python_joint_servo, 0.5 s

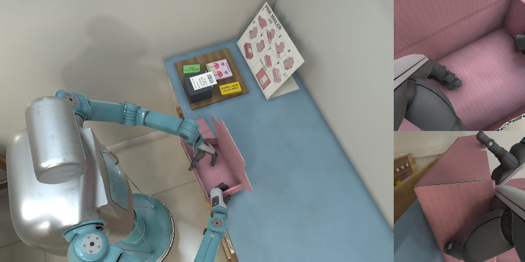R joints 63 46 -97 88 -29 7 46, 516 -129 27, 63 19 -76, -6 98 19, 8, tips 15 34 124, 21 56 124, 5 58 125. L joints 39 12 -45 88 34 -84 59, 461 18 44, -38 -38 -84, -90 -5 42, 96, tips 19 15 122, 21 -96 126, 6 -101 126. Torso joints 391. Base. Camera 329 -441 1354, 11 43 -90, 94 -33 -4
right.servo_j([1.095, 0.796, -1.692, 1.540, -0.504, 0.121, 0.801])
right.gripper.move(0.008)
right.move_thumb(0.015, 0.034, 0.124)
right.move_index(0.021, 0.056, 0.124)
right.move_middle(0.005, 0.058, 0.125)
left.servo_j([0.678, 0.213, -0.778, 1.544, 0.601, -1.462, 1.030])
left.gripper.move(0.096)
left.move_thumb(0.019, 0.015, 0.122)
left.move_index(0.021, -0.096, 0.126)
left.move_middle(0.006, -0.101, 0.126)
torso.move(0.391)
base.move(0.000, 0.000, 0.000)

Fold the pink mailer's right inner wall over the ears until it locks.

right.servo_j([0.986, 0.781, -1.563, 1.470, -0.504, 0.214, 0.735])
right.gripper.move(0.000)
right.move_thumb(0.016, 0.044, 0.122)
right.move_index(0.021, 0.055, 0.124)
right.move_middle(0.004, 0.056, 0.124)
left.servo_j([0.675, 0.209, -0.782, 1.516, 0.597, -1.447, 1.021])
left.gripper.move(0.083)
left.move_thumb(0.015, 0.000, 0.126)
left.move_index(0.021, -0.097, 0.127)
left.move_middle(0.005, -0.101, 0.126)
